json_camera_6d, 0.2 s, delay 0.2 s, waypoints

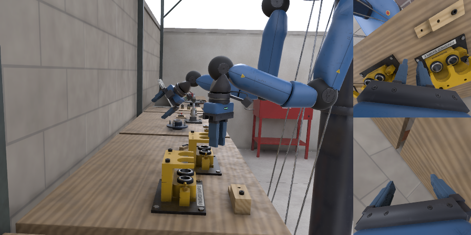R -83 -46 1485, -73 60 34, 48 79 -38, 94. L 124 75 937, -3 99 16, -68 10 -73, 25. Base. Camera 348, 3 -99 -15
{"right": {"position": [-0.083, -0.046, 1.485], "rotation": [0.493, 0.115, 0.862, 0.478, 0.792, -0.379], "gripper": 0.094}, "left": {"position": [0.124, 0.075, 0.937], "rotation": [0.735, 0.129, -0.666, -0.678, 0.095, -0.729], "gripper": 0.025}, "base": [0.000, 0.000, 0.000]}

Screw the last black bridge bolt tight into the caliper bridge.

{"right": {"position": [-0.082, -0.046, 1.485], "rotation": [0.487, 0.113, 0.866, 0.482, 0.792, -0.375], "gripper": 0.094}, "left": {"position": [0.144, 0.112, 0.854], "rotation": [0.989, 0.047, -0.137, -0.143, 0.141, -0.980], "gripper": 0.025}, "base": [0.000, 0.000, 0.000]}
